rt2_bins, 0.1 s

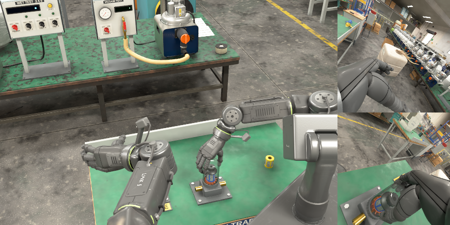R 476 -180 118, 0 0 -100, 10 100 0, 54, tips 13 6 105, 17 72 105, 3 72 106, -11 72 102, -23 70 92. L 505 210 446, 84 -42 -34, -42 -90 8, 81, tips 13 10 103, 18 -89 104, 3 -89 105, -11 -90 102, -24 -88 86. Base. Camera -161 595 1058, 61 -55 -57, -69 -72 -3

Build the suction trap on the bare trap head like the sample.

0 128 128 127 128 128 90 132 128 128 128 128 131 128 127 127 128 128 127 128 128 128 128 128 128 128 128 128 128 0 128 128 128 128 128 128 128 128 128 128 128 128 128 128 128 128 128 128
